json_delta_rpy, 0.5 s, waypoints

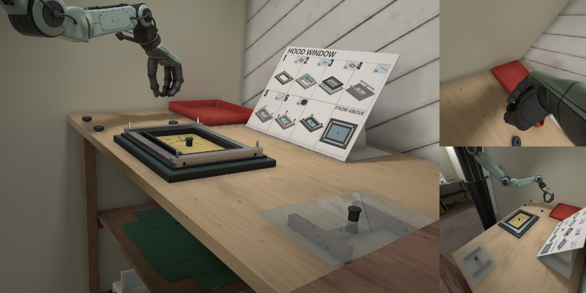R 703 404 98, -1 -1 -100, 92 39 -1, 21, tips 20 35 148, 28 74 150, 5 76 150, -16 70 145. Base. Camera 216 -880 283, 47 84 -26, 88 -48 5

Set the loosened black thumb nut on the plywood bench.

{"arm": {"position": {"x": -3.4, "y": 51.3, "z": -63.3}, "rotation": {"roll": 0.5, "pitch": -0.4, "yaw": -3.9}, "grip": 0.05, "thumb": {"thumb_x": 0.5, "thumb_y": 8.1, "thumb_z": -1.4}, "index": {"index_x": -0.3, "index_y": -4.4, "index_z": -1.2}, "middle": {"middle_x": 0.2, "middle_y": -2.7, "middle_z": -1.0}, "ring": {"ring_x": 0.0, "ring_y": 0.8, "ring_z": 0.0}}}
